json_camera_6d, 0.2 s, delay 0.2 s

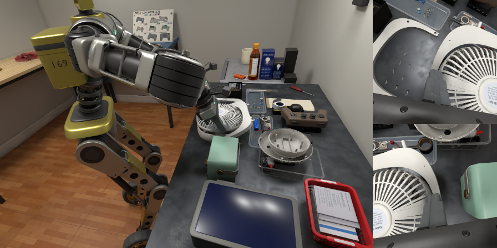R 130 17 730, 55 71 43, -8 56 -82, 0. L 130 -94 888, 64 60 49, 7 58 -81, 0. Base. Camera 1271, -8 -82 -57
{"right": {"position": [0.130, 0.017, 0.730], "rotation": [0.829, -0.418, -0.371, -0.085, 0.563, -0.822], "gripper": 0.000}, "left": {"position": [0.130, -0.094, 0.888], "rotation": [0.766, -0.554, -0.326, 0.074, 0.580, -0.811], "gripper": 0.000}, "base": [0.000, 0.000, 0.000]}

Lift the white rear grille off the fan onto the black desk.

{"right": {"position": [0.123, -0.015, 0.714], "rotation": [0.828, -0.419, -0.372, -0.076, 0.574, -0.815], "gripper": 0.000}, "left": {"position": [0.122, -0.119, 0.863], "rotation": [0.765, -0.555, -0.327, 0.063, 0.569, -0.820], "gripper": 0.000}, "base": [0.000, 0.000, 0.000]}
